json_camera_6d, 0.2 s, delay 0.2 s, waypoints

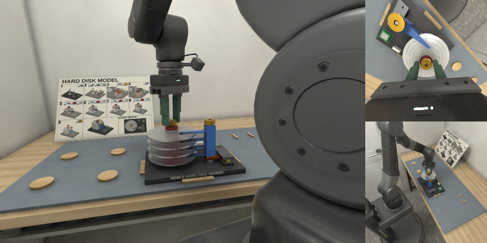R -32 -5 508, 0 97 24, -58 19 -79, 37. Base. Camera 261, -3 -97 -24
{"arm": {"position": [-0.032, -0.005, 0.508], "rotation": [0.817, 0.136, -0.560, -0.576, 0.194, -0.794], "gripper": 0.037}, "base": [0.000, 0.000, 0.000]}

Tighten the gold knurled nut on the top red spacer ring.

{"arm": {"position": [-0.032, -0.005, 0.508], "rotation": [0.976, -0.062, 0.211, 0.219, 0.210, -0.953], "gripper": 0.037}, "base": [0.000, 0.000, 0.000]}
